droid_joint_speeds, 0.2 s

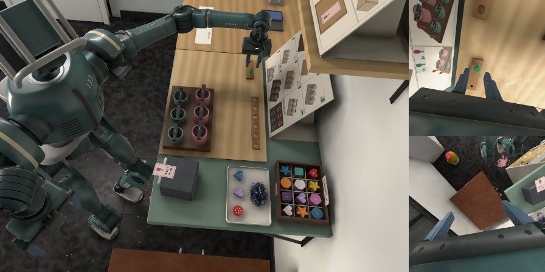R joints -8 131 34 100 -45 101 -151, 356 -322 317, 0 0 -100, 0 100 0, 110. L joints 92 68 -83 54 -95 98 -80, 465 604 86, 0 0 -100, -91 -42 0, 33. Torso joints 372. Base. Camera 719 -362 1031, -23 49 -84, 88 48 4

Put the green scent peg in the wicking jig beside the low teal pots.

[0.00, 0.00, 0.00, 0.00, 0.00, 0.00, 0.00, 0.00, -0.14, 0.03, -0.01, 0.04, 0.05, -0.14, 0.01, 0.70, 0.000, 0.000, 0.000, 0.00]
